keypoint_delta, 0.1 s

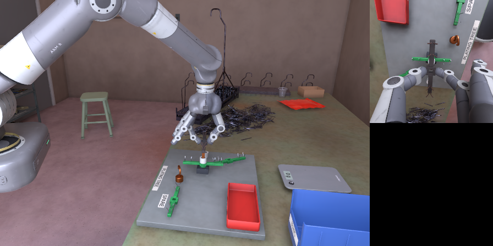R 71 421 951, 0 100 0, -100 0 9, 19, tips 0 -23 175, 30 105 172, 0 19 178, -30 108 170. Base. Camera 574, 0 36 93, 100 -1 0

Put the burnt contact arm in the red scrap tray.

R511491481484500497513500494t500507497i500504497m500488496r500494504 B500500500
